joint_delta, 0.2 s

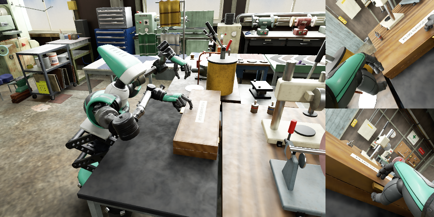R joints 133 50 -87 137 33 -102 91, 574 -130 66, 61 -14 -78, 76 -18 62, 46, tips 15 17 125, 23 77 126, 6 79 125, -10 40 66, -21 39 60. L joints 132 47 -57 113 81 -101 50, 532 121 163, 13 -2 -99, -97 22 -13, 28, tips 15 -25 124, 24 -68 126, 6 -68 125, -10 -40 66, -21 -39 59. Torso joints 41. Base. Camera 624 -1121 606, -16 87 -47, 99 16 -3

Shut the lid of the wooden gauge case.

R499502502503507499500512t500492499i500508499m500505500r500500500l500500500 L501499500499500500500501t500500500i500500500m500500500r500500500l500500500 B500500500
